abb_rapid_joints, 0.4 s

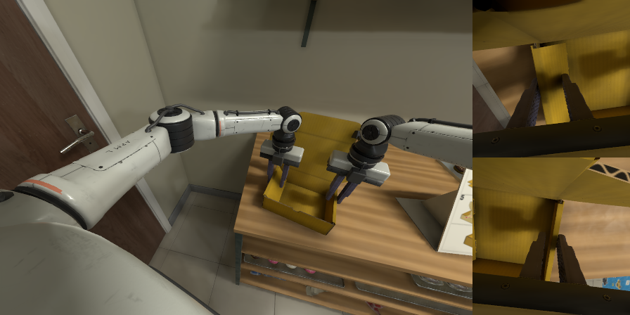R joints 100 14 -116 64 110 -73 45, 572 -103 897, 1 1 -100, 1 -100 -1, 20. L joints 84 16 -91 62 87 -83 47, 571 92 871, 0 -4 -100, 0 -100 4, 36. Torso joints 366. Base. Head 28 41. Camera 144 39 1343, 67 35 -66, 47 -89 0
T_ROB_R: MoveAbsJ [100.1,13.7,-116.4,64.1,110.0,-72.6,44.6], vmax, fine, tool0;
T_ROB_R: g_MoveTo 20.2;
T_ROB_L: MoveAbsJ [83.6,15.8,-90.6,62.3,87.2,-83.4,46.7], vmax, fine, tool0;
T_ROB_L: g_MoveTo 36.1;
Set_torso [365.8];
Set_base [0.0,0.0,0.0];
Set_head [27.7,41.0];

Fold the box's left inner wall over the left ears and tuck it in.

T_ROB_R: MoveAbsJ [103.6,24.2,-109.0,83.3,107.3,-61.0,37.6], vmax, fine, tool0;
T_ROB_R: g_MoveTo 13.1;
T_ROB_L: MoveAbsJ [81.5,14.9,-92.1,60.1,85.0,-82.6,45.8], vmax, fine, tool0;
T_ROB_L: g_MoveTo 15.6;
Set_torso [364.5];
